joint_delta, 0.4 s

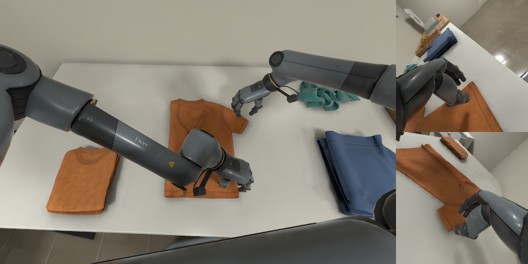R joints 55 69 -71 86 122 -52 -72, 566 -267 860, 0 1 -100, 15 99 1, 31, tips 17 23 123, 26 70 124, 6 70 125, -15 71 121. L joints 88 27 -114 119 45 -20 34, 294 -145 862, -1 1 -100, 20 98 1, 31, tips 17 -23 123, 26 -71 125, 6 -71 125, -15 -71 121. Torso joints 697. Base. Head -9 56. Camera 120 -11 1440, 55 -9 -83, -16 -99 0

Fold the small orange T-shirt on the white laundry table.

R497490508479506472465501t500500500i500499500m500499500r500500500 L479499511492489490513499t500500500i500500500m500500500r500500500 B500500500 E500499
